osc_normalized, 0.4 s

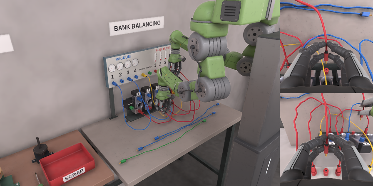R 564 -118 1056, 0 0 -100, -4 100 0, 2, tips 19 -6 147, 18 11 149, -18 11 147, -18 -12 146. L 460 75 883, 0 0 -100, 1 100 0, 1, tips 19 8 148, 18 -9 148, -18 -11 146, -18 12 146. Base. Camera -428 891 1590, 73 -52 -43, -59 -81 -3

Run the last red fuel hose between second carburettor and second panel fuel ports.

[-0.011, 0.000, 0.006, 0.000, 0.000, 0.000, 1.00, 0.000, 0.000, 0.000, 0.000, 0.000, 0.000, 0.000, 0.000, 0.000, 0.000, 0.000, 0.000, -0.009, 0.000, 0.005, 0.000, 0.000, 0.000, 1.00, 0.000, 0.000, 0.000, 0.000, 0.000, 0.000, 0.000, 0.000, 0.000, 0.000, 0.000, 0.000, 0.083, 0.000, 0.000]
